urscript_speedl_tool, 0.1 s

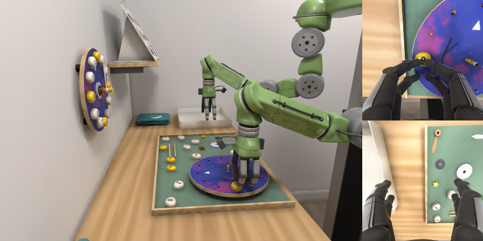R 135 340 1234, 0 100 0, 6 0 -100, 126, tips 18 -74 147, 18 74 147, -18 74 147, -18 -74 147. L 182 396 663, -3 100 0, -8 0 100, 7, tips 19 12 145, 18 -12 145, -18 -13 146, -18 13 146. Base. Camera 463, -1 29 96, 100 2 0

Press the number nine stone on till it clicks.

speedl(in_tool([0.000, 0.000, 0.000, 0.00, 0.00, 0.00]), a=5) # right
rq_move(0) # right
set_thumb([0.000, 0.000, 0.000]) # right
set_index([0.000, 0.000, 0.000]) # right
set_middle([0.000, 0.000, 0.000]) # right
set_ring([0.000, 0.000, 0.000]) # right
speedl(in_tool([0.000, -0.001, -0.010, 0.00, 0.00, 0.00]), a=5) # left
rq_move(255) # left
set_thumb([0.000, -0.060, -0.020]) # left
set_index([0.000, 0.091, -0.040]) # left
set_middle([0.000, 0.090, -0.040]) # left
set_ring([0.000, -0.090, -0.040]) # left
set_base([0.000, 0.000, 0.00])
